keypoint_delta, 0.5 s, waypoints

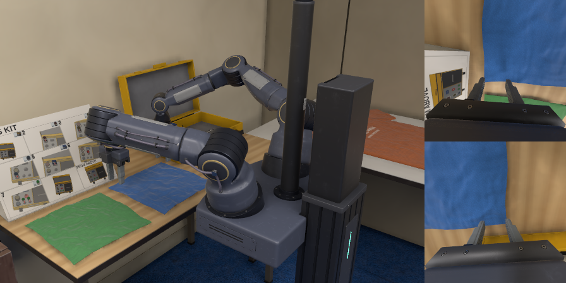R -194 732 1609, 0 100 0, -79 0 61, 46. L -343 731 1416, 0 100 0, 79 0 -62, 46. Base. Camera 778, 0 38 92, 100 0 0

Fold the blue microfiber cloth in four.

R501532498 L501533499 B500500500
